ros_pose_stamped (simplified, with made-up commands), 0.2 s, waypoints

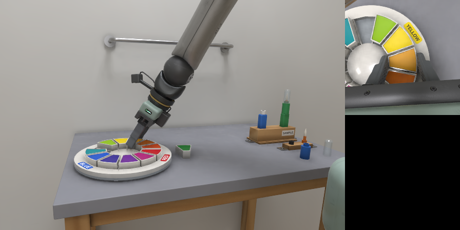R 565 356 817, 26 46 -85, 87 -50 0, 50. Camera -70 452 1009, 94 -30 -19, -30 -95 2
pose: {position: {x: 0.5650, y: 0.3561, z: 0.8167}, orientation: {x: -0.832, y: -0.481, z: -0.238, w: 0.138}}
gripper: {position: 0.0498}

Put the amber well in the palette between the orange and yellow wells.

pose: {position: {x: 0.5655, y: 0.3552, z: 0.8147}, orientation: {x: -0.833, y: -0.481, z: -0.238, w: 0.138}}
gripper: {position: 0.0638}
